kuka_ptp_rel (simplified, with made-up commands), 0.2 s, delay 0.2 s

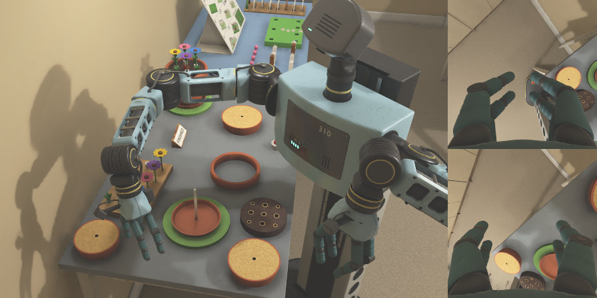R joints 90 40 -90 83 -78 76 -42, 550 -132 156, 3 31 -95, -10 -94 -31, 107, tips 19 -62 132, 19 61 132, -19 61 132, -19 -62 132. L joints 116 79 -78 132 -73 105 -34, 358 275 329, 26 0 -96, 0 -100 0, 24, tips 19 20 131, 19 -20 131, -19 -20 131, -19 20 131. Torso joints 681. Base. Camera 869 561 1038, -50 -60 -63, -77 63 0

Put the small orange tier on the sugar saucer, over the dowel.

R: PTP_REL {A1 -0.09, A2 0.10, A3 -0.84, A4 -1.83, A5 -1.09, A6 0.79, A7 -0.44}
R: GRIP(111.7)
L: GRIP(24.0)
